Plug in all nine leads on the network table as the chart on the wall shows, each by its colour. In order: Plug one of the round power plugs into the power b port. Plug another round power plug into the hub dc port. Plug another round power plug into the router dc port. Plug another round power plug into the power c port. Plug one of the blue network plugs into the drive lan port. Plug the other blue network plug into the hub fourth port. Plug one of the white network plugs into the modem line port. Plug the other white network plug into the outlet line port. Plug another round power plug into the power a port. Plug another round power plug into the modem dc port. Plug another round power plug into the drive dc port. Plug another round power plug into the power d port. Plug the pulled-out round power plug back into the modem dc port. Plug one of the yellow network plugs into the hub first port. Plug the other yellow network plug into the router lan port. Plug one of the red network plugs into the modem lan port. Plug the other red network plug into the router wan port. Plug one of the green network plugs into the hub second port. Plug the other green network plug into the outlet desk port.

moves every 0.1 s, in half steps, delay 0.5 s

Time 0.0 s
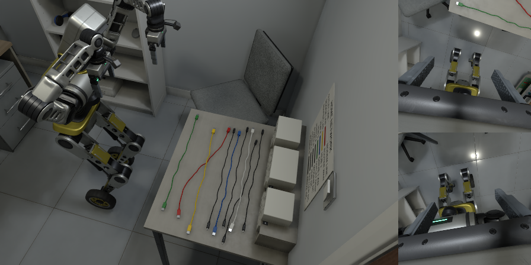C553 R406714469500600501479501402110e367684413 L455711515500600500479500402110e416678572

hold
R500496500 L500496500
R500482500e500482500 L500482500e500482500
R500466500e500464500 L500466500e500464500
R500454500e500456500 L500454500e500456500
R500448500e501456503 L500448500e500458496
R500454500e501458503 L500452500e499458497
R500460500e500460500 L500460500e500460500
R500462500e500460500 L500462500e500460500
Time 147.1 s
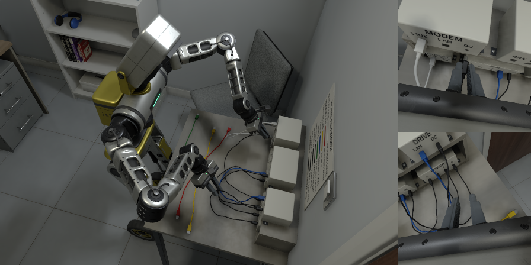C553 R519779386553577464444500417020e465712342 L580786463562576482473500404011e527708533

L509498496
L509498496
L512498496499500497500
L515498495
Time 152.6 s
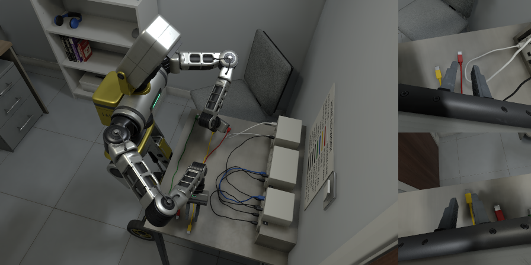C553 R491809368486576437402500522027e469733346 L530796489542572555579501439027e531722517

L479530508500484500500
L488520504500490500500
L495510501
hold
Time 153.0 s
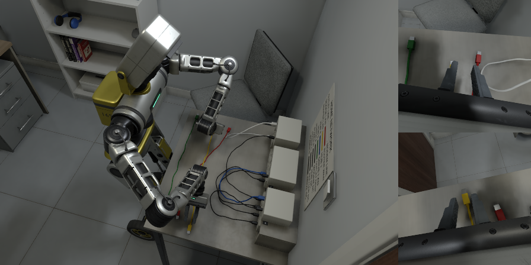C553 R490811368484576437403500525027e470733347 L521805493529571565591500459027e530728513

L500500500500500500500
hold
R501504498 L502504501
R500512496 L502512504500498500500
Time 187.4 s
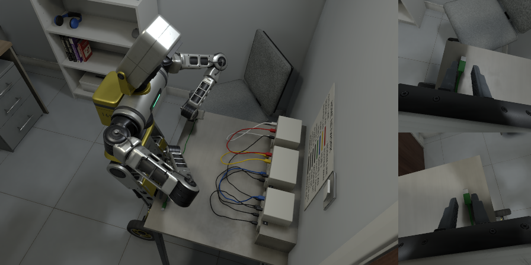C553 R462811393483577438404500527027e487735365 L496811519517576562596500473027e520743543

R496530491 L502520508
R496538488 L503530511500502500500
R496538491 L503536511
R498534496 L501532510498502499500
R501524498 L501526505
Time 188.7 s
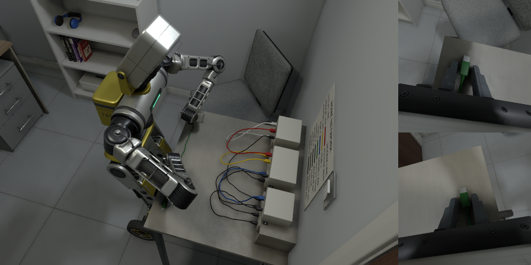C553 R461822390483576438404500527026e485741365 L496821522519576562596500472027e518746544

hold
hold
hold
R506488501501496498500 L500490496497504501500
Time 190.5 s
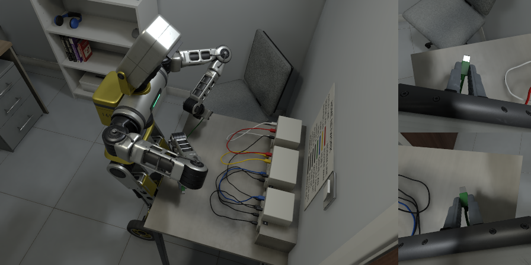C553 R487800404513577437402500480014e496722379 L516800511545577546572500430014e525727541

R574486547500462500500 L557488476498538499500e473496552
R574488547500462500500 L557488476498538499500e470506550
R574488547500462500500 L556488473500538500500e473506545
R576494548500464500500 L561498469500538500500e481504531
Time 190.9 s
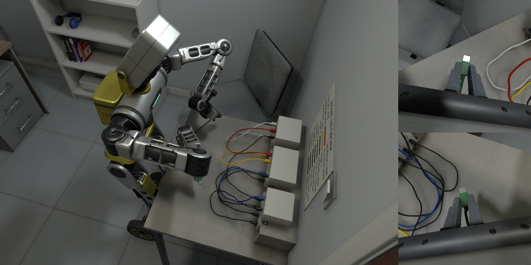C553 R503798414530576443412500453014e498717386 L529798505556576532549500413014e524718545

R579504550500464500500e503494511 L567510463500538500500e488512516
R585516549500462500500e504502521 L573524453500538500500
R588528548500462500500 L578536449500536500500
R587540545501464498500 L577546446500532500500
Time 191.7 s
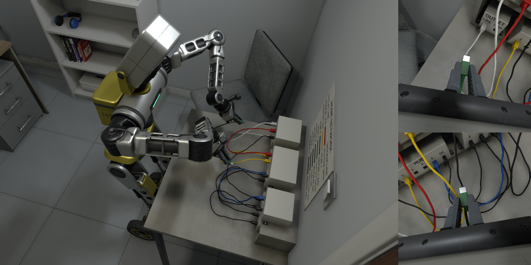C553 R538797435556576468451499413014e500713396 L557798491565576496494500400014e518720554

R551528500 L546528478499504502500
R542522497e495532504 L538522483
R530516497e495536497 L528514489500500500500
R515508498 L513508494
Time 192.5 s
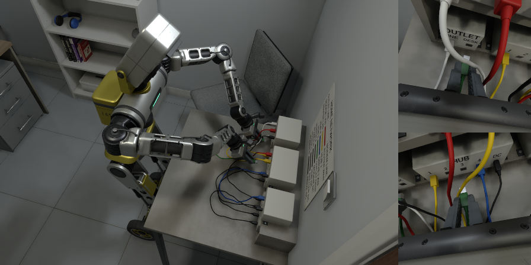C553 R565811443562576482473499404014e500730401 L581813476562576482473499404014e525729539

L508502498
L514502497
L515500498
L515498498
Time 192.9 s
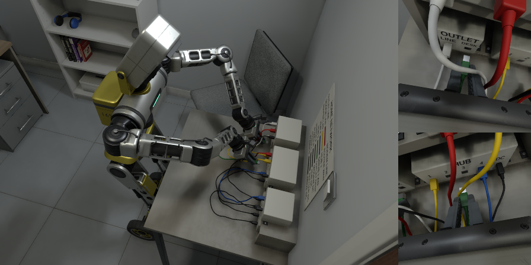C553 R567811443562576482473500404014e500731401 L582814476563576482473499404014e525729539

L515498498
L515498495
L516496496
L516496496
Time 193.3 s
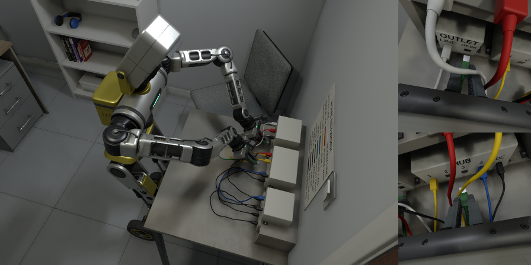C553 R567811443562576482473500404014e500731401 L584814475563576482473500404014e526729538

L521496496500500500500
L524496496499500497500
L529496494
L527498493
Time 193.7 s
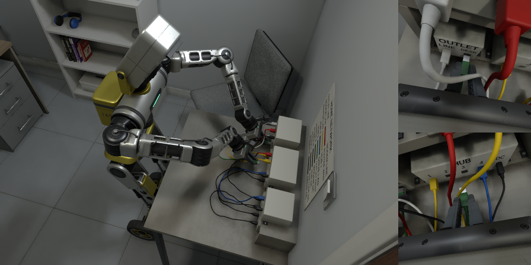C553 R567811443562576482473500404014e500731401 L586815475563576482473500404014e526729536

L529498494
L533496492
hold
hold
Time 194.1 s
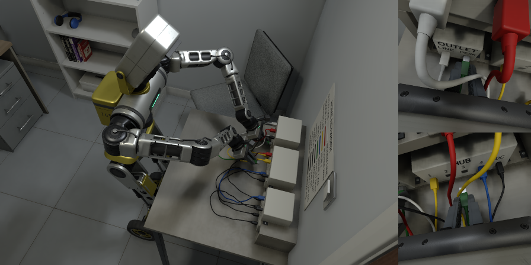C553 R566811443562576482473500404014e500731401 L588814474564575482473500404014e526730535

hold
hold
L535496493
L538496490498500496500
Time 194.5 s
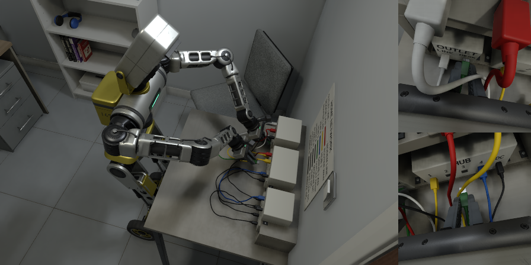C553 R566811443562576482473500404014e500731402 L588814474563576483473500404014e527730534

hold
hold
L536496491
hold
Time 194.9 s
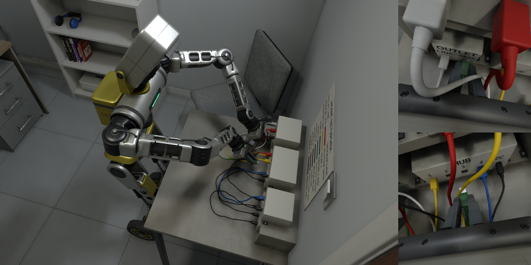C553 R566811443562576482473500404014e500731401 L588814474563576483473500404014e527729534

hold
L541496490
L544496489497498493500
L544496489
L544496489
hold
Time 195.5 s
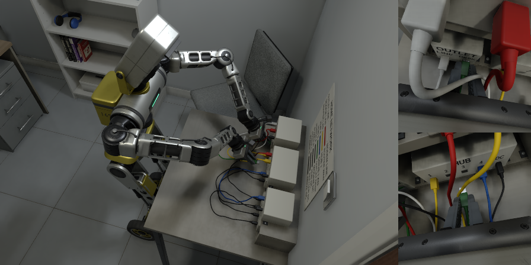C553 R566811443562576482473500404014e500731401 L589814474563576483473500404014e527730534

hold
L530496493498500499500
L516498496499500502500
L502498501
L489498503
L482498503
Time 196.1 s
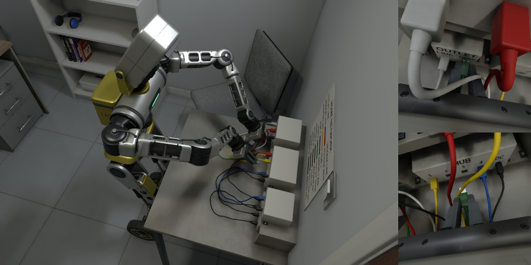C553 R566811443562576482473500404014e500731401 L589814474563576483474501404014e527730534

R499500502 L474498508
R498498503501498498500 L462498512
L455498513
R499500502500500500500 L474498508
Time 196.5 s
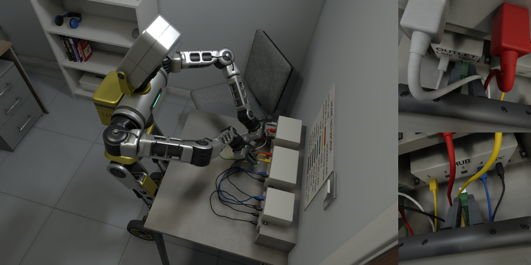C553 R567812443562576482472500404014e500731401 L589814474564575483473501404014e527730535

R502504497 L496502500
hold
hold
L507500497
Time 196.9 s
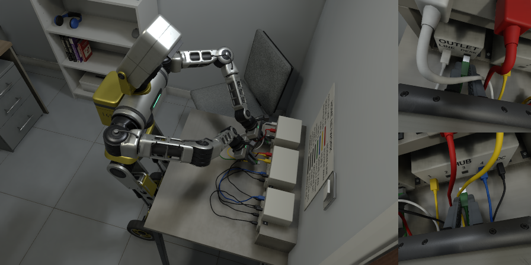C553 R567811443563576483473500404014e500731401 L583814476563576483473500404014e525729539

L513500494
R500500500 L515498495
L514498497
L511500497
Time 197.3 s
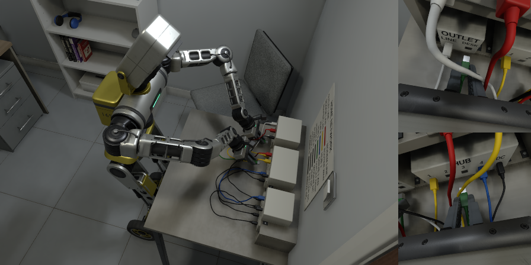C553 R567812443563576482473500404014e500731401 L582814476563576483474500404014e525729539

L507500497
L505500499
L507500500
L508500498
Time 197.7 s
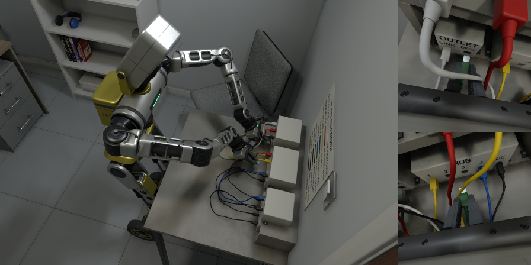C553 R567811443563576482473500404014e500731401 L585814475563576483474500404014e526729537

L507500497
L508498498
L511498497
L512498496498500499500
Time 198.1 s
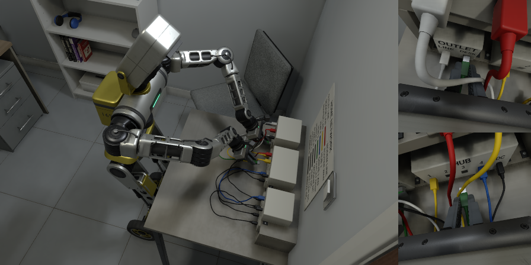C553 R567811443563576482473500404014e500731401 L586814475563576483474500404014e526729536

L514498497
L514498497499500497500
L515498495
L516498496
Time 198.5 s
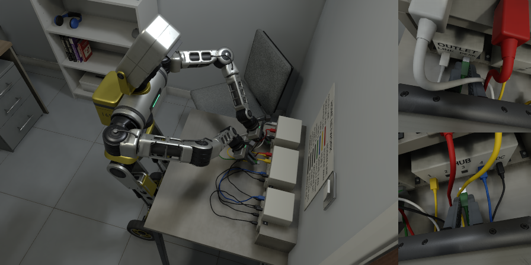C553 R567811443563576482473500404014e500731401 L587814475563576483473500404014e526730536

L518498494
L520498494
L522498495
L525498494
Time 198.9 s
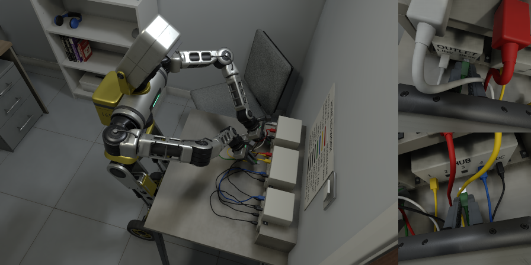C553 R566811443563576482473500404014e500731401 L588814474563575483474500404014e526730535

L526498492
hold
hold
hold
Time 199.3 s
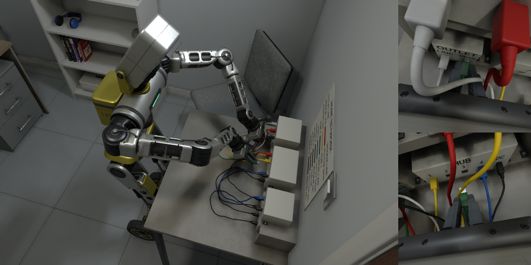C553 R566811443563576482473500404014e500731401 L588814474563576483474500404014e527730535

hold
L515498495
L507498497499500502500
L500498500e503488495
L495498501500500504500e502488501
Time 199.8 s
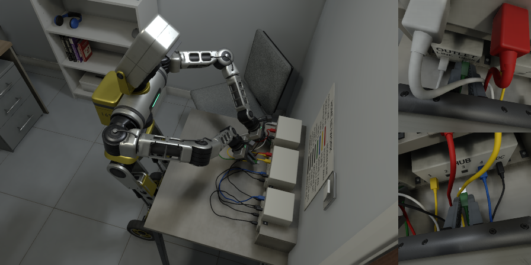C553 R566811443563576482473500404014e500731401 L589814474564575483474500404014e527730534

L493498500e501492503
hold
hold
hold
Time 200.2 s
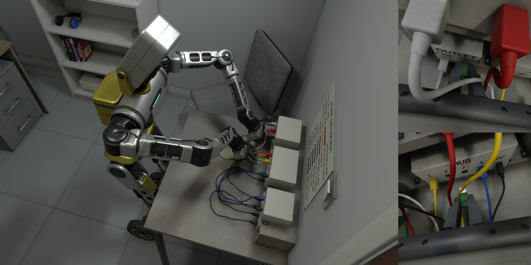C553 R567811443562576482473500404014e500731401 L589814474564575482473500404014e527730535

L500498500500500500500
hold
hold
hold
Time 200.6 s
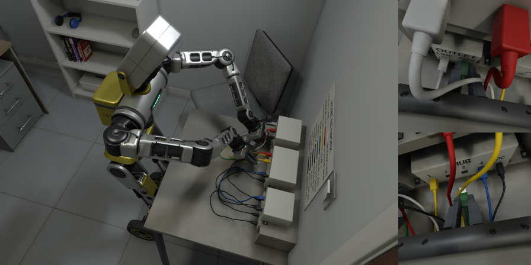C553 R567811443562576482473500404014e500731401 L589814474564575482473500404014e527730535

L500500500500500500500
hold
hold
hold
L500500500500500500510
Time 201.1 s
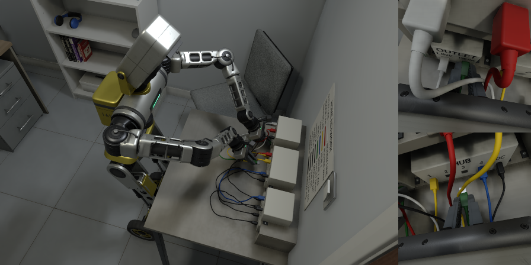C553 R567811443563576482473500404014e500731401 L589814474565574482473500404014e527730535

L500500500500500500509
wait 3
L492496502501498505500
L477488507500498507500
L465474512
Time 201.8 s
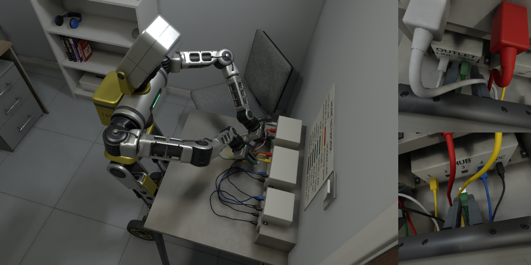C553 R567811443563576482473500404014e500731401 L589814474565574482473500404023e527730535

L453462516501496503500
R503500507 L447448522501490503500
R508502519 L444434527499484502500
R517506526 L445426532499480502500
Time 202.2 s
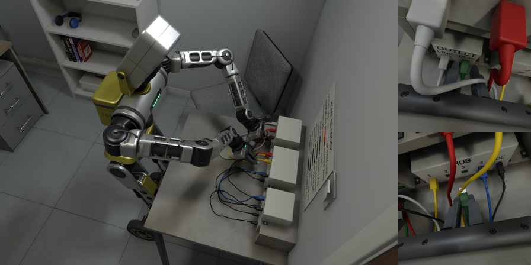C553 R567812443562576482473500404014e500731401 L587813474564575483474500404023e526729536

R527510525502498501500 L447424541502474501500
R529512518e494530525 L454434549502470501500
R527512505e492532514 L461448556500466500500
R517510499 L470462561500464500500
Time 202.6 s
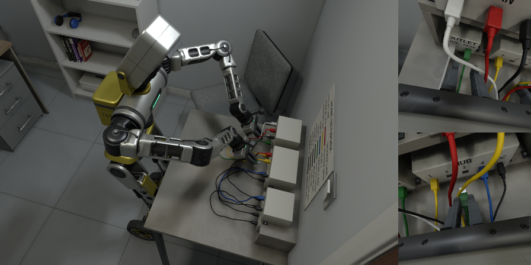C553 R567812445562576482473500404014e500732403 L576801479564576487480500402023e523722546

R507506500 L475472564501464503500
L481480559501468503500e483490520
L484484549500472500500e486490520
L489488538500478500500
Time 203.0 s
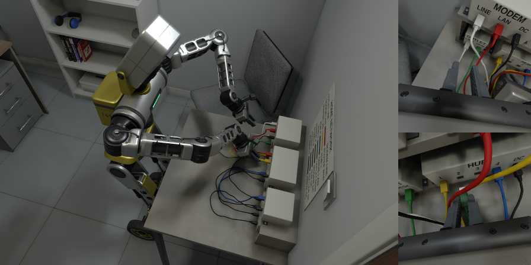C553 R573814448562576483473500404014e499737408 L565787489565576501502499400023e518716554

L492492525502486501500
L495496516502492501500
hold
hold
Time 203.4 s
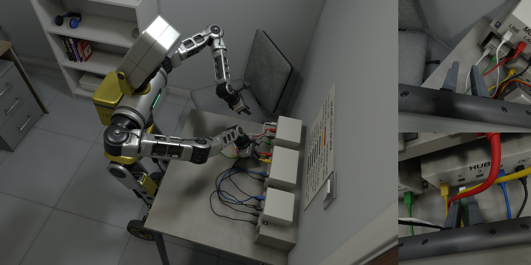C553 R574814448562576483474501404014e498738409 L561781502562576516526499403023e514714560

hold
R508500498
R514500497
R513502498
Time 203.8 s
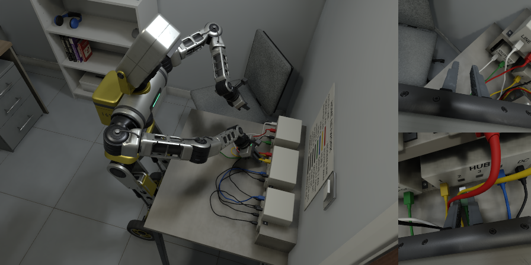C553 R574814448562576483474501404014e498738409 L559780506561577521533500405023e513714561

R511502497
R511502497
R508502498
R507502500
R508500498
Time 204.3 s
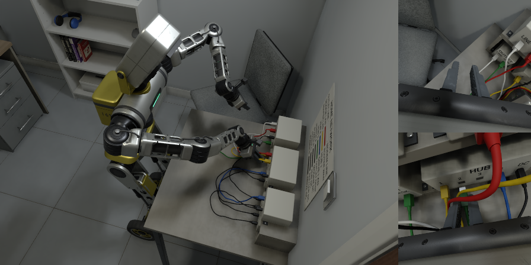C553 R576814447562576483474501404014e498738410 L560780506561577521533500405023e513714561

R508500498
R508500498
R510500499498500499500
R511500497
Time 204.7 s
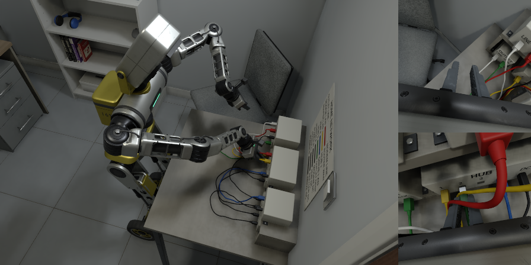C553 R578814447562576483474501404014e498739411 L560780506561577521532500405023e513714561

R511500497499500497500
R511500497
R514500497
R515500498499498497500
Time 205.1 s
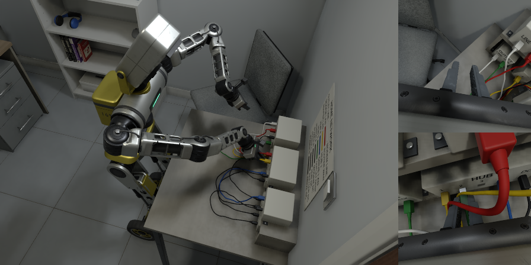C553 R579814446562577483474500404014e498739412 L559780505561577521532500405023e513714561

R516500496
R519500495
R519500495
R519500495
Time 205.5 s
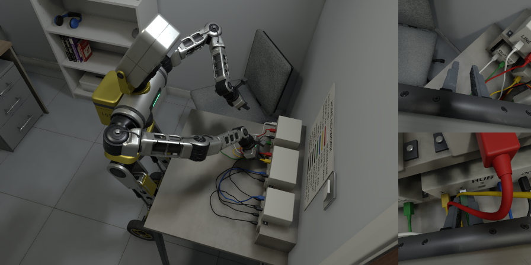C553 R579814446562576483473500404014e497740413 L559780505561577521532500405023e513714561

R519500495
R521500496500500496500
R522500495
hold
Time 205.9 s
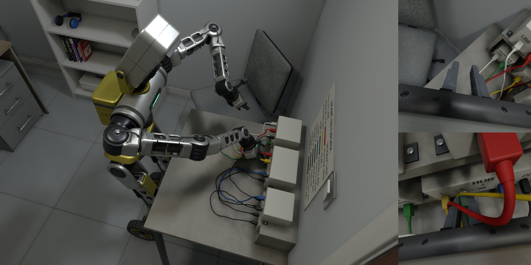C553 R580814446562576483473500404014e497740414 L559780505561576521532500405023e513714561

hold
R515500498
R510500499501498498500
R503500499
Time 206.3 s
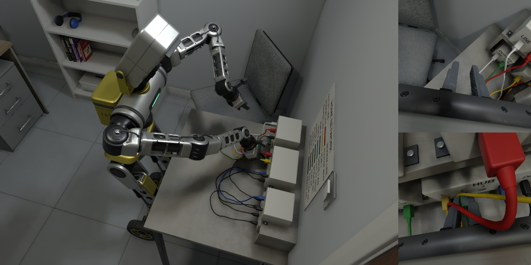C553 R581814446562576483473500404014e497741415 L559780505561576521532500405023e513714561

R499500502
R496500502500500500500
hold
hold
R500500500500500500500
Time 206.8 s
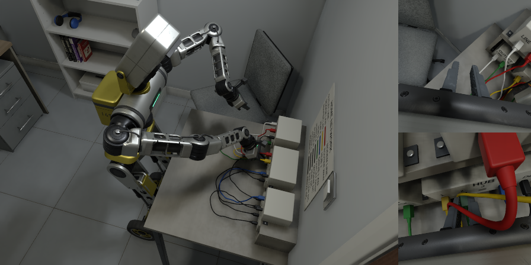C553 R581814446562577483474500404014e497740413 L559780506561577521532500405023e513714561

hold
hold
hold
R498500499500500500510
R498500499500500500509
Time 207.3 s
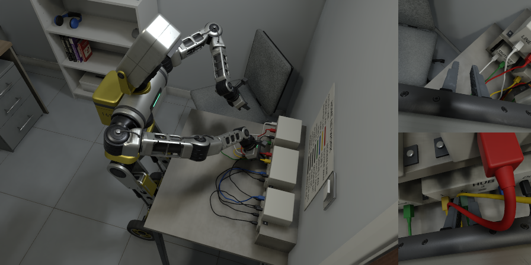C553 R581814446562576483474500403014e497740413 L560780506561577521532500405023e513714561

R499500502 L500500500500500500537
R492496505 L497496493499502502500
R479488508 L491490488498506503500
R464476509 L484480476500512504500
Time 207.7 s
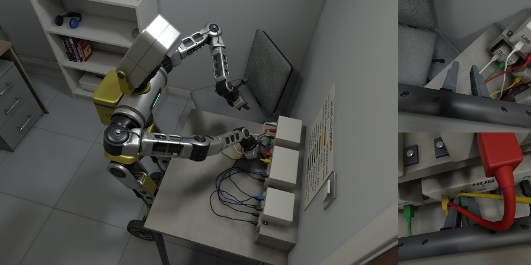C553 R581814446563576483474500403024e497740413 L560780506561577521532500405023e513714561

R452462506 L477470468500518507500
R443444501500496500500 L472462457498522511500
R439432493499492502500 L466456452499524513500
R438426486499492502500 L464452448499526513500
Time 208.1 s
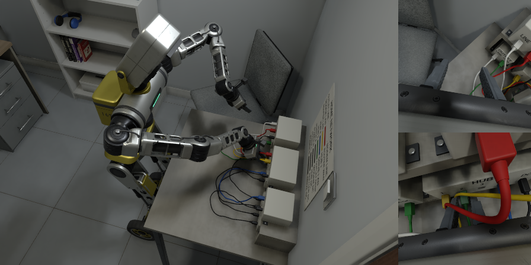C553 R578813447563576484474501403023e498738410 L559779504560577519530500405060e513713561

R438424479499492502537 L465452449499526513500
R438430463501496503500 L469460455497524512500
R439438449502502504500 L473466463498520511500
R443448435501506505500 L482474473499514506500
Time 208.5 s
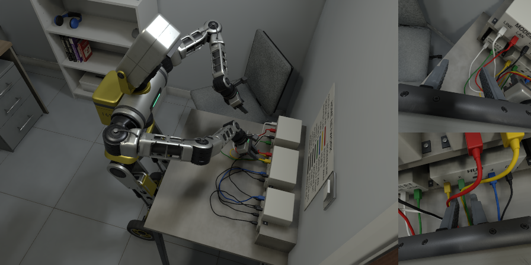C553 R566802447563576485477500403023e500726399 L553771495557582509515501401060e513709560

R447456426502510508500 L488484481500508504500
R448460420502512508500 L493492491501504503500
R449462418502512508500
R449462418502512508500 L500500500
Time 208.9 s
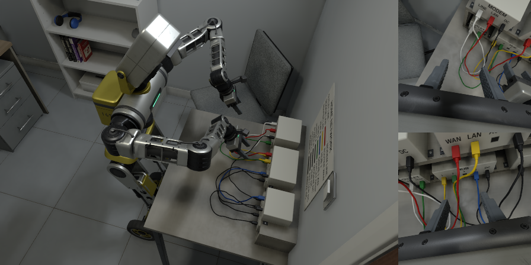C553 R552786440562577488480501402060e498713384 L546762486550587499497500400060e514705558

R449462418502512508500
R449462418502514508500
R449464418501514510500
R448464420501512510500
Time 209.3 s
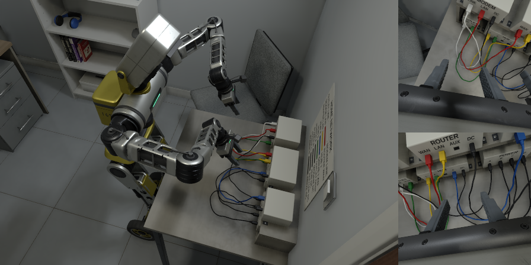C553 R541777423557581485473501404060e489705368 L544759483548588497493500400060e515703556

R450462421502512508500
R456466429503510507500
R463472441501508505500
R472480457500508504500
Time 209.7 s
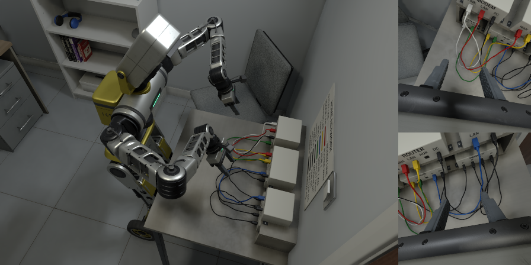C553 R529769405550584481464501407060e475700352 L544759483548588497493500400060e515703556

R482488473500506504500
R490494485
Re494494499
hold
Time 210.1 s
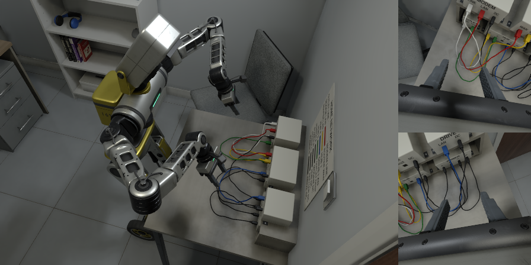C553 R519761390545587479457501410060e458698341 L544759483548588497493500400060e515703556

hold
hold
hold
hold
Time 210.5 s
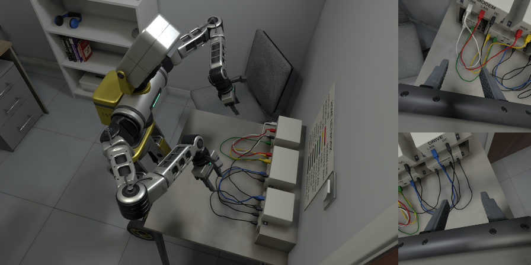C553 R517760386543588478455500411060e453698339 L544759483548588497493500400060e515703556

hold
hold
hold
hold
